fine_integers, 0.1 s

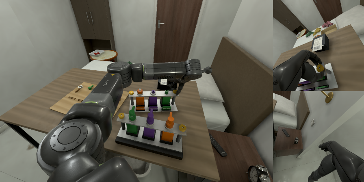R 364 -335 1191, 0 0 -100, 100 0 0, 96, tips 15 -12 123, 21 106 124, 4 106 125, -13 107 122, -28 104 102. L 551 370 970, 1 -1 -100, -41 -91 0, 24, tips 15 -27 125, 24 -66 126, 6 -66 126, -9 -40 66, -21 -39 59. Base. Head 54 37. Camera 61 70 1398, 44 65 -62, 81 -59 -3
36434,-33482,119061,-22201,-22189,8,9600,1496,-1206,12306,2111,10565,12424,395,10633,12532,-1254,10669,12163,-2815,10436,10223,55144,37031,97003,30657,-6641,166,2421,1484,-2694,12501,2412,-6592,12593,641,-6638,12560,-948,-4031,6560,-2085,-3931,5949,0,0,0,9423,6475

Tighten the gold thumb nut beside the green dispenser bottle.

36540,-33545,119009,-22200,-22192,4,9600,1492,-1200,12307,2112,10562,12425,393,10631,12533,-1256,10665,12164,-2816,10434,10224,55183,36891,96905,31113,-4358,28,596,1484,-2794,12501,2412,-5892,12593,641,-6038,12560,-955,-4036,6542,-2147,-3937,5893,-4,0,-1,9418,6475
